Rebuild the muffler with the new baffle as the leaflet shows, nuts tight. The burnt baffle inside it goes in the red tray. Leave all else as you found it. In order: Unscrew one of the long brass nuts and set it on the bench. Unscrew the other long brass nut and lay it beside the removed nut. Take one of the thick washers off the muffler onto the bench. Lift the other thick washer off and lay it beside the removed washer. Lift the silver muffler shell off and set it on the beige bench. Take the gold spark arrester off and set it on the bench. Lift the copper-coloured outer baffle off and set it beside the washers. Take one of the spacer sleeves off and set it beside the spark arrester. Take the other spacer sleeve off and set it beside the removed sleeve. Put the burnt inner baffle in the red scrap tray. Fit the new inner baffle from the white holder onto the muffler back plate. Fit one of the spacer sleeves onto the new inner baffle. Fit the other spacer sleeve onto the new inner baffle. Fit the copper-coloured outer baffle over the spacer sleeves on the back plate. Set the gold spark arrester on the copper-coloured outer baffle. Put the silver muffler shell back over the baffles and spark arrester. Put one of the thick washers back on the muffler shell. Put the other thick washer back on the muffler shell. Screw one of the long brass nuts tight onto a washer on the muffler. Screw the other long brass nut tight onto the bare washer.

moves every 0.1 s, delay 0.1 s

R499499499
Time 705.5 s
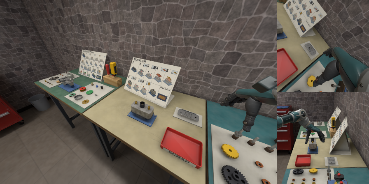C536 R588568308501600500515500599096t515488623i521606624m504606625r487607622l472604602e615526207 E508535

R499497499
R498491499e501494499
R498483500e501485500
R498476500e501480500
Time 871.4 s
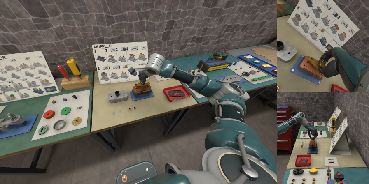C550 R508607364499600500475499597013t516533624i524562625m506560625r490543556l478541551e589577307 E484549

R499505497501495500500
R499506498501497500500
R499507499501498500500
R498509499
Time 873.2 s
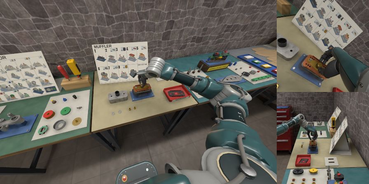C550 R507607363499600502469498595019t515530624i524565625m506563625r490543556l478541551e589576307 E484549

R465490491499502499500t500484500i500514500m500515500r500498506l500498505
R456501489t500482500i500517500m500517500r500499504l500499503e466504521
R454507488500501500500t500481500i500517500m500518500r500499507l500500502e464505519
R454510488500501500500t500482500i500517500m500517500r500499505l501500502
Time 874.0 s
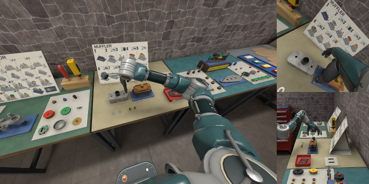C550 R473609355500600501473499596084t515497624i524596625m506596625r490540565l479539557e558582321 E484549

R474516493500501500500l500500502
R486515495e489505500
R494512497
R499506498500500500500
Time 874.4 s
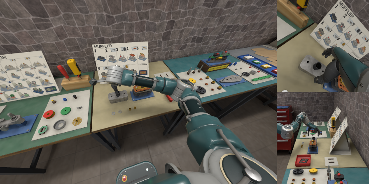C550 R464616353501600500474500597084t515497624i524596625m506596625r490540566l479539559e552584322 E484549

hold
R499499499
hold
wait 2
R500508500500502501500t500506500i500494500m500495500
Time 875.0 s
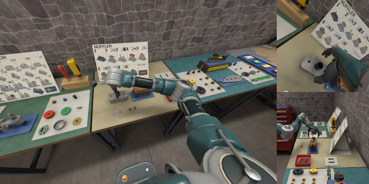C550 R464617353501600500474500597084t515497624i524596625m506596625r490540566l479539559e551585322 E484549

R501517500500503501500
R501520500t500506500i500494500
R500518499500501500500t500505501
R499516499t500501500m500499500
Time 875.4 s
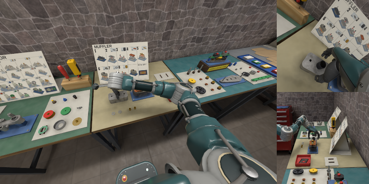C550 R464624354500600500477500597072t515503624i524590625m506591625r490540566l479539559e552588320 E484549

R499515498
R499511498
R500509498
R499505499
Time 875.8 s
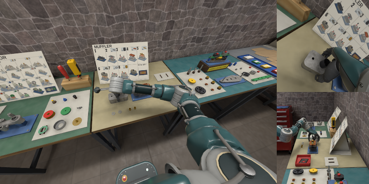C550 R464630353500600500477500597071t515504624i524590625m506590625r490540566l479539559e552591319 E484549

hold
R499499499
hold
Rt500504500i500497500m500497500
Rt500506500i500494500m500495500
hold
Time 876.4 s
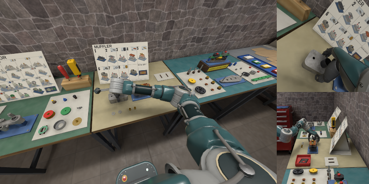C550 R464631353500600500477500597068t515506624i524588625m506589625r490540566l479539559e552592319 E484549

Rt500505500i500499500m501495500
Rt500505500i499497500m500498499
Rt501516499i499492500m500493499r500500498l500500498
Rt501527497i499486500m500488498r500500497
Rt502530496i499484499m500486498l501500497
R500498499t502530495i499483499m500485498r500500497
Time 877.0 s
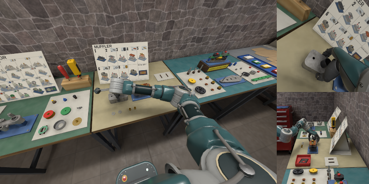C550 R464631353500600500477500597060t515510624i524585626m506586625r490540564l479539557e552592319 E484549

R500493499m500485497r500500497l501501498
R499486499r500500497l500500498
R499474499r500500497l500500498e499487506
R501465499e499482508
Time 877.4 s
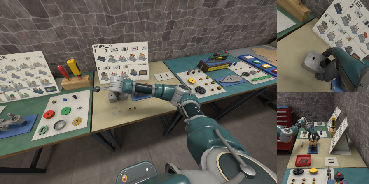C550 R464625353500600500477500597060t515510625i524585626m507585625r490540560l479540555e552589320 E484549

R507458501t502530494r500501497l500501498e505480507
R516456503e512479505
R529462506
R539470508500499500500r499501498l500501498
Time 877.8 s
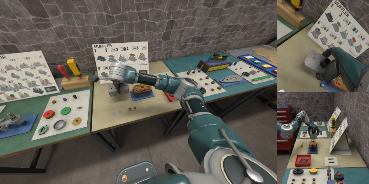C550 R472608355499600500477500597060t515510624i524585626m507585625r491541558l479540553e558580322 E484549

R544475509
R545475509
R544476509
R544477510m499485497r500502499e537485485
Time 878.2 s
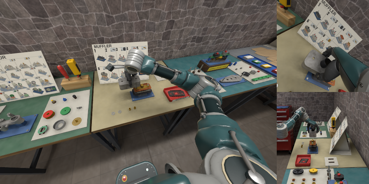C550 R488598359499600500476500597060t515510624i524585626m507585625r490542556l478541551e570576319 E484549

R543483510500499500500e538486482
R541492509
R525510505
R508524501
